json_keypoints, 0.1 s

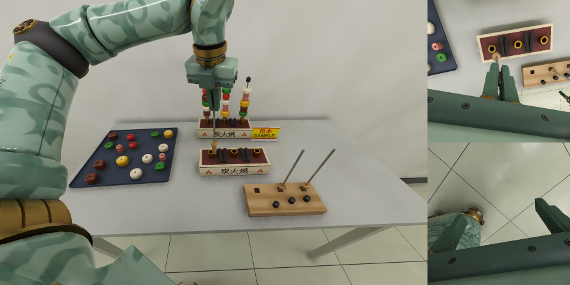R 368 -434 598, 0 0 -100, 0 -100 0, 110. L 503 224 1086, 18 2 -98, 17 -99 1, 5. Base. Head 30 42. Camera 183 42 1278, 64 37 -67, 50 -87 0
{"right": {"points": [368.2, -433.5, 717.8, 368.1, -368.6, 597.8, 368.3, -498.6, 597.9]}, "left": {"points": [481.1, 220.6, 1204.3, 505.3, 211.3, 1086.4, 501.1, 235.9, 1086.3]}, "base": [0.0, 0.0, 0.000], "head": [0.521, 0.732]}

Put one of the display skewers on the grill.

{"right": {"points": [368.4, -433.9, 717.4, 368.3, -369.0, 597.4, 368.4, -499.0, 597.5]}, "left": {"points": [484.4, 232.3, 1204.4, 508.8, 227.1, 1086.6, 505.1, 246.8, 1086.7]}}
